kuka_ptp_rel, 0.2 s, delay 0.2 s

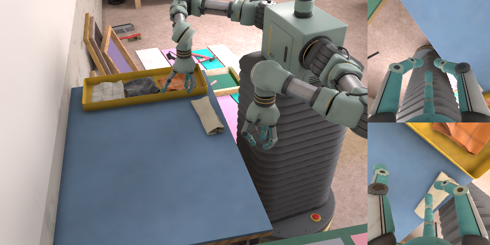R joints 95 41 -95 120 -122 105 49, 429 -167 105, 3 -1 -100, -100 6 -3, 75, tips 0 -94 142, 18 10 146, -18 11 147. L joints 117 72 -102 130 -114 117 5, 342 335 191, 0 0 -100, 97 -24 0, 27, tips 0 21 146, 18 -11 147, -19 -11 147. Torso joints 310. Base. Camera 792 1096 961, -21 -76 -62, -95 31 -5

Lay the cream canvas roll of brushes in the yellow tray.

R: PTP_REL {A1 -2.06, A2 -4.47, A3 0.74, A4 3.93, A5 -1.78, A6 0.88, A7 8.09}
L: GRIP(26.9)
